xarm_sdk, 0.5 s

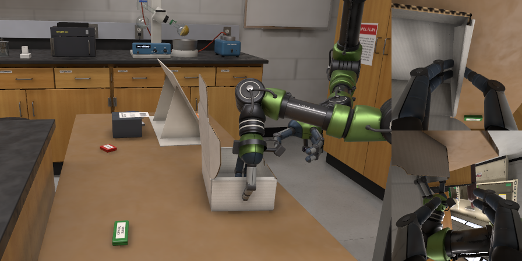R 331 57 135, 53 79 -31, -83 56 0, 61, tips 0 -39 146, 12 39 147, -12 38 146. L 466 107 46, 6 0 -100, 3 100 0, 9, tips 0 13 142, 12 -12 145, -12 -12 145. Base. Camera 692 947 464, -12 -95 -29, -99 11 3
right.set_servo_cartesian([331.3, 57.4, 135.1, 179.3, 72.2, -124.4])
right.set_gripper_position(408)
right.move_thumb(0.0, -39.1, 145.5)
right.move_index(11.5, 38.7, 147.0)
right.move_middle(-11.5, 38.4, 146.2)
left.set_servo_cartesian([465.5, 106.6, 45.9, -179.9, 3.7, 178.3])
left.set_gripper_position(58)
left.move_thumb(0.0, 13.3, 142.0)
left.move_index(11.5, -12.4, 144.7)
left.move_middle(-11.5, -12.3, 144.9)
base.move(0.0, 0.0, 0.0)

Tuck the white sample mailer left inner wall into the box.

right.set_servo_cartesian([347.9, 80.8, 125.2, 179.3, 72.2, -124.4])
right.move_thumb(0.0, -38.0, 145.6)
right.move_index(11.5, 38.4, 146.9)
right.move_middle(-11.5, 38.9, 147.0)
left.set_servo_cartesian([465.2, 105.4, 42.7, -179.7, 3.5, 178.3])
left.set_gripper_position(1)
left.move_thumb(0.0, 1.7, 137.9)
left.move_index(11.5, -1.2, 140.7)
left.move_middle(-11.5, -0.8, 140.9)
